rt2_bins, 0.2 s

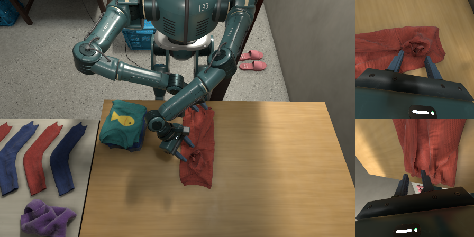R 381 74 61, 1 55 -84, -3 -84 -55, 32. L 578 10 55, 30 57 -76, 88 -47 0, 55. Base. Camera 817 -41 859, -43 2 -90, 0 100 2

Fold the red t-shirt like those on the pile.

0 125 119 136 118 123 129 181 124 122 137 128 128 128 128 128 128 128
